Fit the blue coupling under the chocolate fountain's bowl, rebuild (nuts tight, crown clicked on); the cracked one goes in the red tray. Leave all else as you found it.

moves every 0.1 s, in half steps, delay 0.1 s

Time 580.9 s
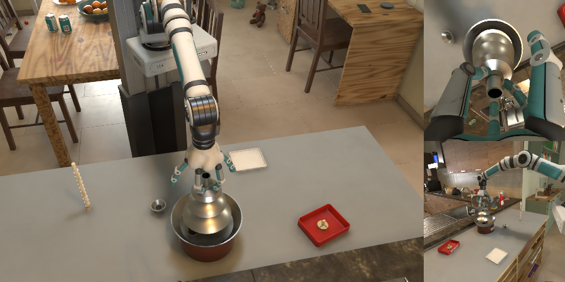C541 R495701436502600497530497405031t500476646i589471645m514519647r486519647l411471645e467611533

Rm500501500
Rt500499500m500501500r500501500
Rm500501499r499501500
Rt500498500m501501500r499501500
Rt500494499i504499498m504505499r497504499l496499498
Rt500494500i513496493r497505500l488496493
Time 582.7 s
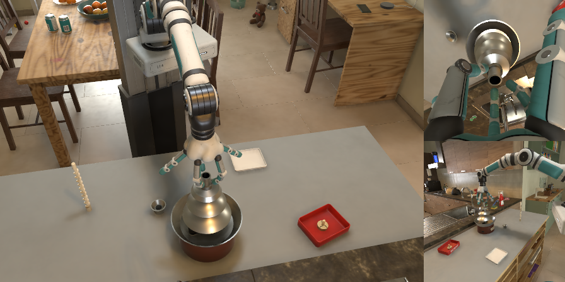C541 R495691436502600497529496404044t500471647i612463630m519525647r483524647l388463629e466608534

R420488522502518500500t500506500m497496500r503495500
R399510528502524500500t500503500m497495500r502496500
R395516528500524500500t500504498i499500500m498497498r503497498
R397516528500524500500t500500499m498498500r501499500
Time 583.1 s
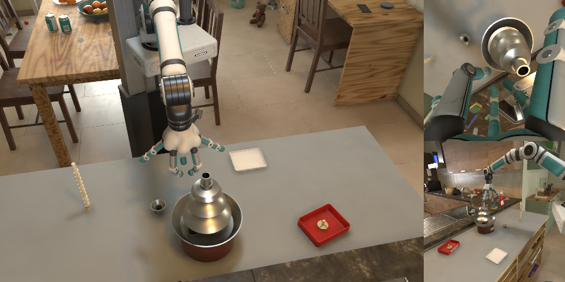C541 R478689441502600498516497401031t500478647i613463629m515520647r486519647l388463629e459599539

R397516528502524500500i501500499m499499500
R397516528502524500500t500499501i504499496
R397516528502524502500i504499496
R397516530502524502500
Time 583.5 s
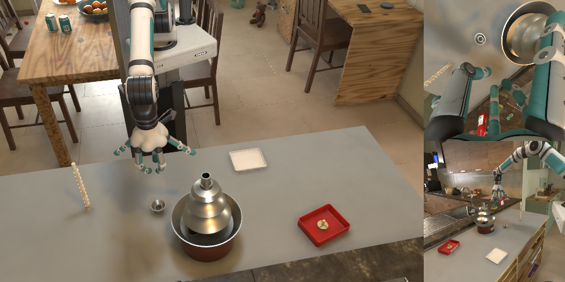C541 R455693447502600498497498400029t500478646i611464631m513518647r487518647l388463629e450593543

R397516528502524500500i503499497
R397516528500524500500i502499498
R399516528500524502500
R399514528502524502500i503499497
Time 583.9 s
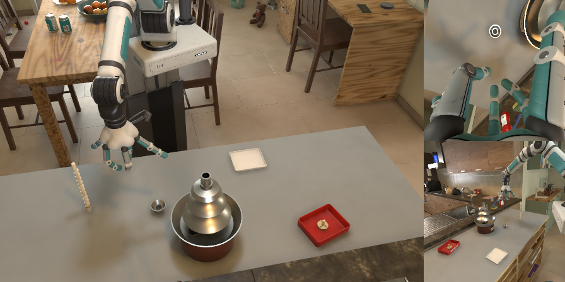C541 R433697453502600498479499402029t500478647i611464631m513518647r487518647l388463629e441590546

R399516528502524502500
R399518530502524502500
R399516530500524500500
R401514528500524500500
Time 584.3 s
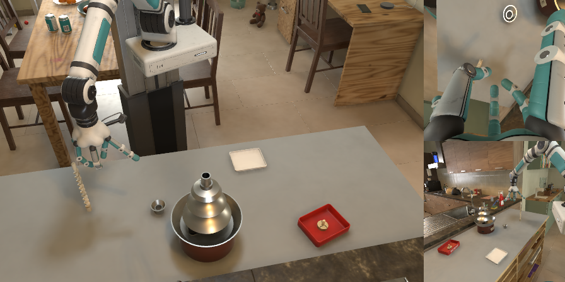C541 R411701460501600500462500408029t500478647i611464631m513518647r487518647l388463629e432590547

R406514527502522502500
R422512522502518502500
R444508518500514502500
R469502512500508502500
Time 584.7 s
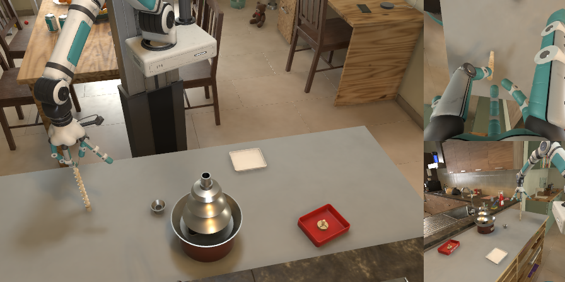C541 R392704465501600500448500415029t500478647i611464630m513518647r487518647l388463629e424591548

hold
R500498502
hold
hold
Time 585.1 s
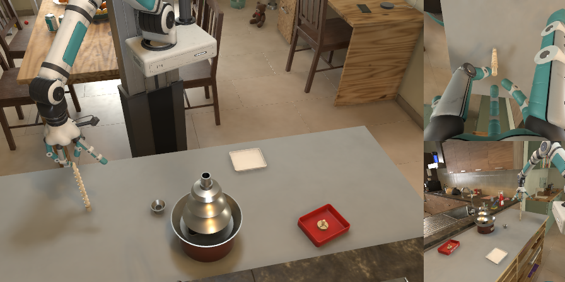C541 R389705466500600500446500416029t500478647i611464630m513518647r487518647l388463629e422592548

hold
R502496504
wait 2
R502516502498500500500
R502532502t500502500i501500499m499498500r502498499
R502532504t500501500m499499500r501498499
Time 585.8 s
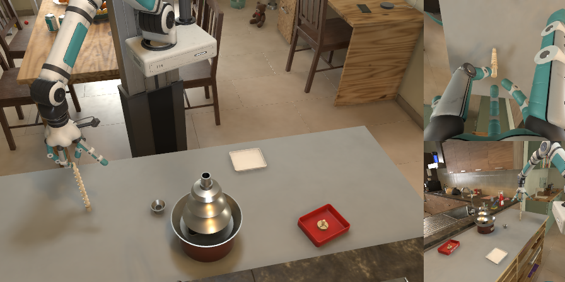C541 R390706465500600500446500416029t500478647i611464630m513518647r487518647l388463629e422592548

R500524504t500505498i500500499m497496498r504495498l501501501
R500512504t500502500i502499498m498498500r501498500l500500499
Rt500504498i502499498m498497498r502497498l500501500
Rt500499501i504499497m500500501r500500501l499499499
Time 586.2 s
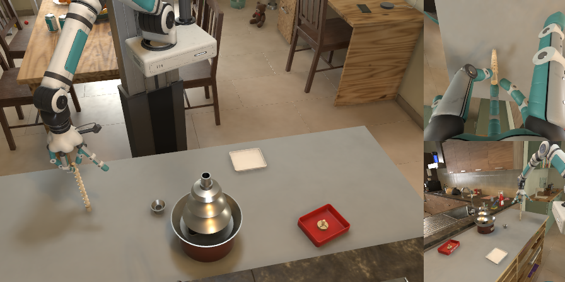C541 R390712466500600500446500416021t500481646i610464632m511515646r489515646l389464630e421594546

Rt500502501m499498501r502498501
Rt500502501m498498501
Rt500504500m497496500r503496500
Rt500505500m497495500r503495500
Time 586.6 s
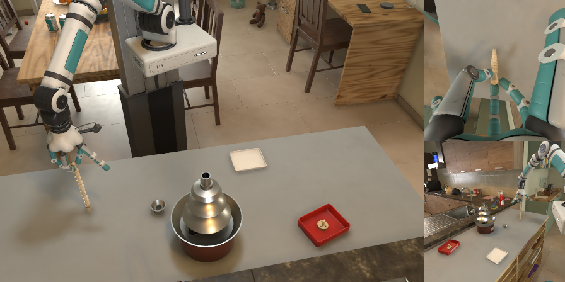C541 R390712466500600500446500416017t500484647i612464629m510514647r490514647l387463629e421594546

Rt500505500m497496500r503495500
Rt500504500m497495500r503495500
Rt500499500r501499499
Rt500505497i499500501m497496497r504495497l501501500
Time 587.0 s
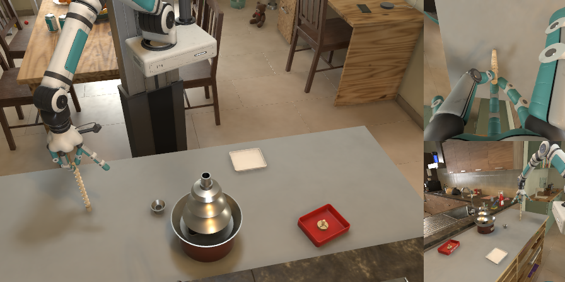C541 R390712466500600500446500416009t500487647i613464629m508510648r493510648l388463629e421594546

Rt500511494i494502505m494493494r506492494l503502503
Rt500513493m494493494r507492494l506502505
Rt500510494i494502505m495494495r505494495l506502505
Rt500509495i494502505r505493495l506502505
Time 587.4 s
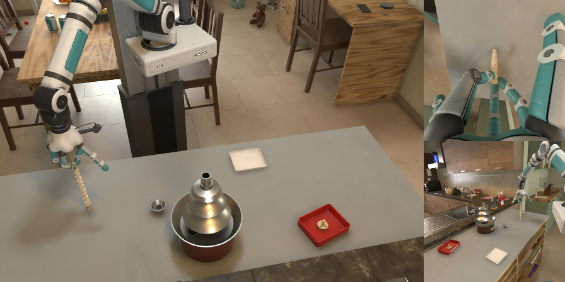C541 R390712466500600500446500416007t500488646i608465633m507509647r493509647l391465633e421594546

Ri494502505l506502505
Ri494502504l506502504
Rt500509495i494502504r505492495l506502504
R502492502t500511493i494502504m494492494r506491494l506502504
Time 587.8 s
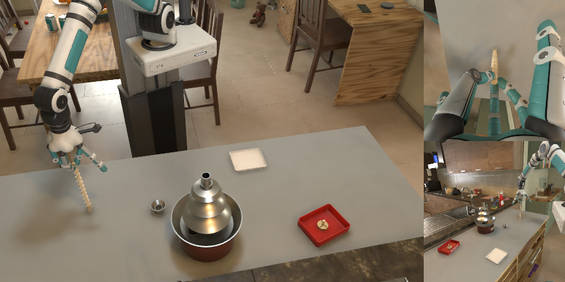C541 R390712466500600500446500416007t500488646i601467639m507509646r493509647l399467639e421594546

R502480502t500512493i493502504m493491494l507502504
R502478504i493502504r507490493l507502504
R500486504t500513492m493490493r508489492
Ri495502502l505502502
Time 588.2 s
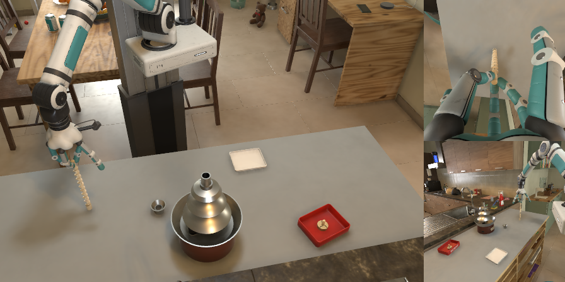C541 R390709466500600500446499416007t500488646i594470643m507509646r493509647l406469643e422593547

Rm492489492
Rt500514491i497501501r508488492l503501501
R502494504t500515491
R502484504r508488491e500488500
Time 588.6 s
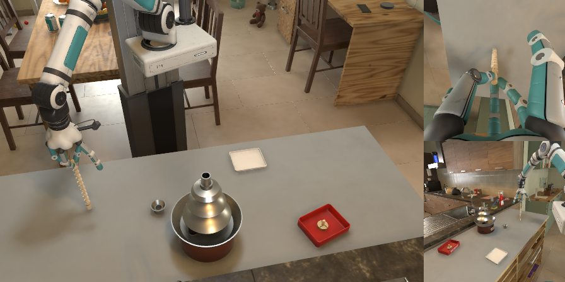C541 R390709466500600500446500416007t500489646i589471645m507509646r494509647l411471645e422593547

R502472502t500515490m491488491r508487491e498474498
R500460502e498462498
R500452504e500456502
R500444504t500516490r509487491e502454504
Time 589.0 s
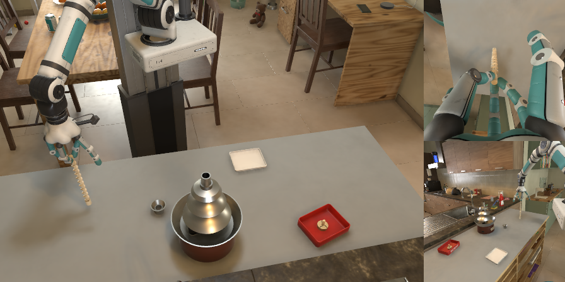C541 R390702465500600500446500416006t500489646i589471645m507509646r493509646l411471645e422588547

R502448504r509487490e500456502
R502452504t500517489m490487490r509486490e500458500
R502458504e498460498
R500456502e498460500
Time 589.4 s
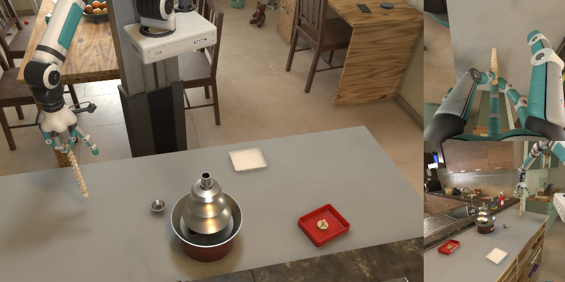C541 R390692466500600500446500416006t500489646i589471645m507509646r493509646l411471645e422578548

R500456502e500460500
R500458504e500460500
R502460504e498460498
R502458504e498458498
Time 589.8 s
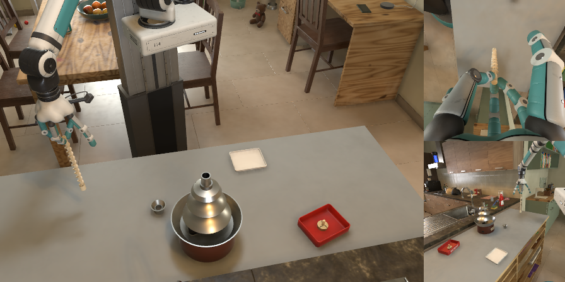C541 R390684465500600500446500416006t500489646i589471645m507509646r493509646l411471645e422569548

R502454504e500456500
R500456504e500458500
R500464504e498464496
R500478502e498476496
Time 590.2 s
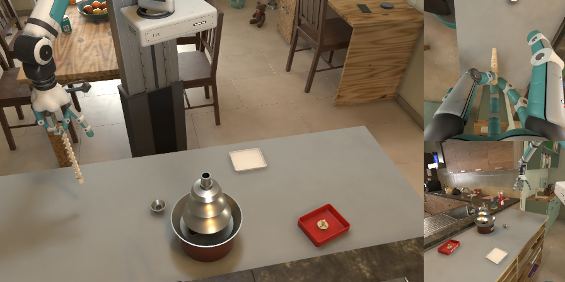C541 R390674466500600500446500416006t500489646i589471645m507509646r493509646l411471645e422560548

hold
R502498504
hold
hold
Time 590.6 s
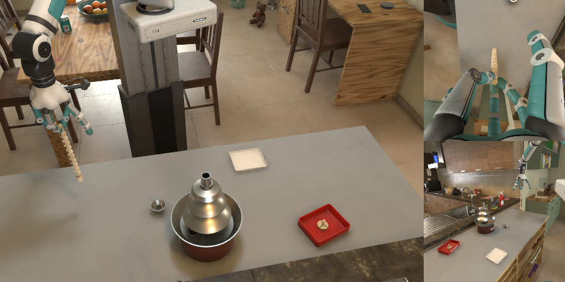C541 R390673466500600500446500416006t500489646i589471645m507509646r493509646l411471645e422557547

hold
R530484500500494500500
R562472497498486500500
R587462495498480500500
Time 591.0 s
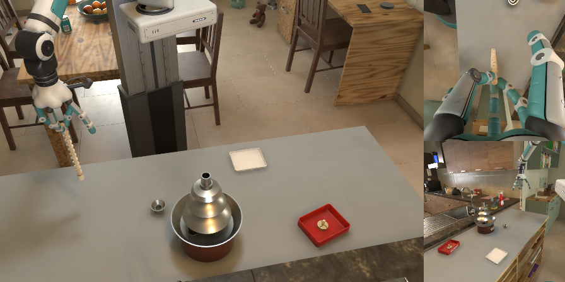C541 R394671465500600500449500414006t500489646i589471645m507509646r493509646l411471645e423556547

R597458496500478500500
R599456494500476500500
R599456494498476498500
R599458494498476498500
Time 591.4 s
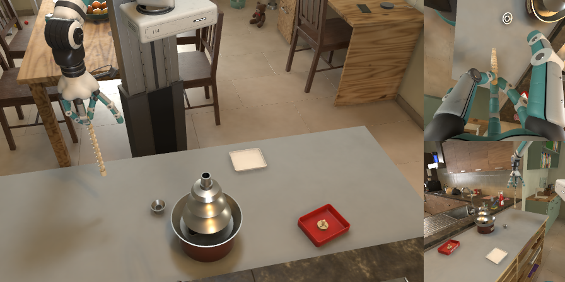C541 R415662463500600499464499407006t500489646i589471645m507509646r493509646l411471645e432551550

R599458494498476500500
R599458494498476500500
R599456494498476500500
R599456494500476500500
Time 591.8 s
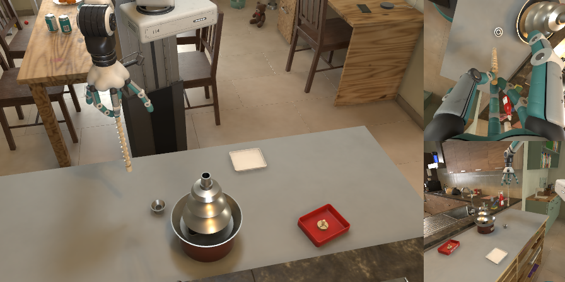C541 R437654460500600497482497402006t500489646i589471645m507509646r493509646l411471645e441547554

R599458494500476500500
R597458492498476498500
R597458492498476498500
R597458494498476500500
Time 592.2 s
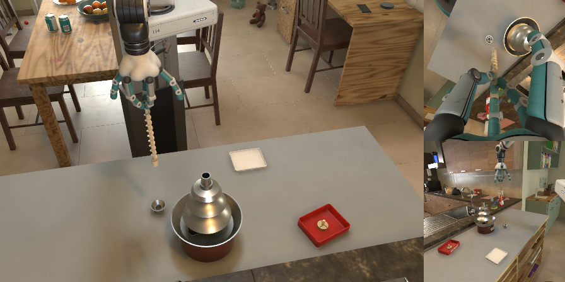C541 R458645457500600496500496400006t500489646i589471645m507509646r493509646l411471645e449546555

R599460494498476500500
R599458494498476500500
R593460491500478500500
R578468482500482500500
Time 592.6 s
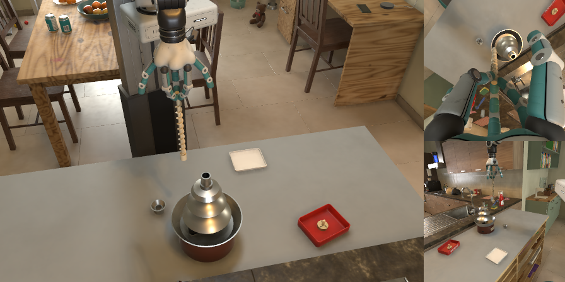C541 R480636455500600495518496402006t500489646i589471645m507509646r493509646l411471645e457547555

R561478471500486500500
R539490461
R520500455
R511502457498500498500
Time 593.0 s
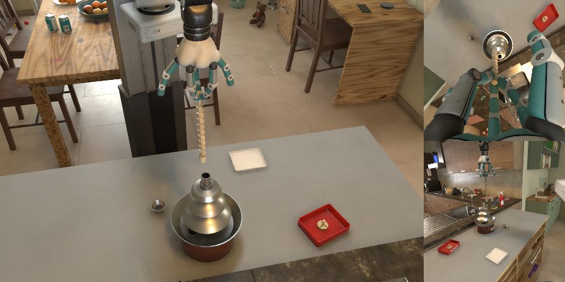C541 R492632448500600496526496404006t500489646i589471645m507509646r493509646l411471645e463554548

R509500461
R508500471
R506500480
R503500492
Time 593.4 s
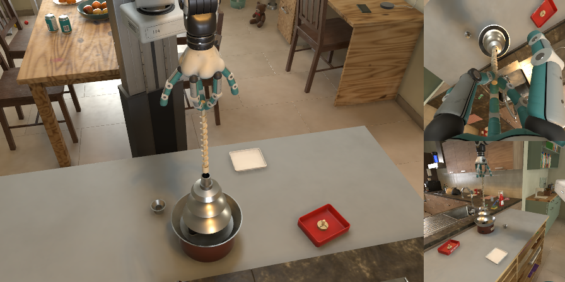C541 R494633440501600495526495404006t500489646i589471645m507509646r493509646l411471645e465562541

hold
hold
hold
hold
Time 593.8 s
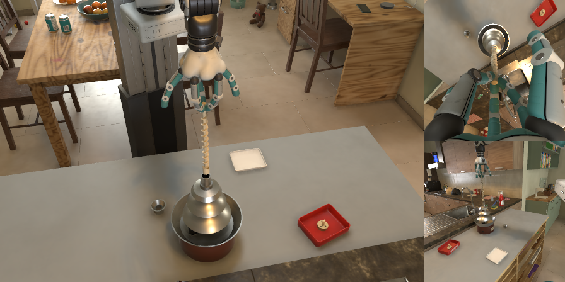C541 R495633439501600495526495404006t500489646i589471645m507509646r493509646l411471645e465564540

hold
R496498500
hold
R496498502
hold
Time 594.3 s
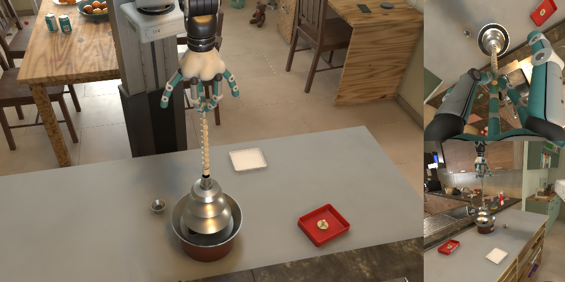C541 R495633438501600495526495404006t500489646i589471645m507509646r493509646l411471645e465564539

hold
R498500502
R498502502498498500500m491487490r510486489
R498504504
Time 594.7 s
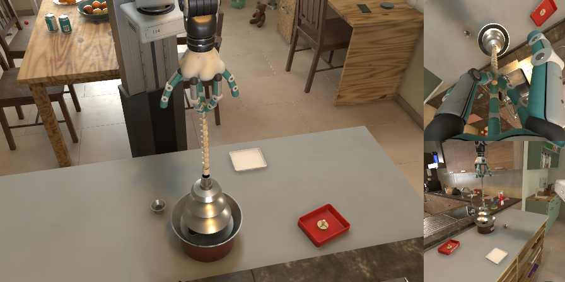C541 R495633438501600495526495404006t500489646i589471645m507509646r493509646l411471645e465564539

R498502504498498502500
R498500504
hold
hold
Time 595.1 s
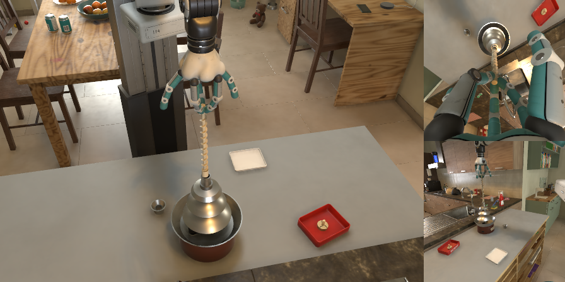C541 R494634438500600494528494404006t500489646i589471645m507509646r494509646l411471645e465563540

Rm491486490
R498500502500500498500
hold
hold
